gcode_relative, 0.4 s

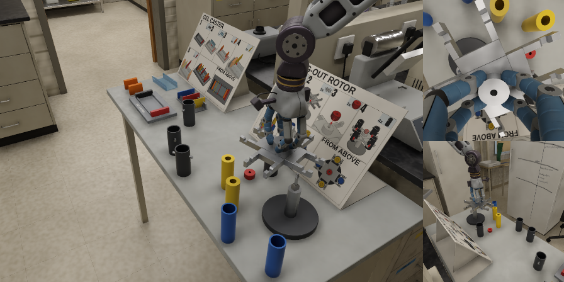R 739 -81 202, 0 -1 -100, 54 -84 1, 17, tips 19 -16 146, 18 18 146, -18 16 146, -18 -16 146. Base. Camera 792 602 680, 14 -80 -58, -99 -17 0

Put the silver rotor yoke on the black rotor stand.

G91 G1 X-31.7 Y41.8 Z-6.2 A0.1 B0.4 C-12.3 S2.2
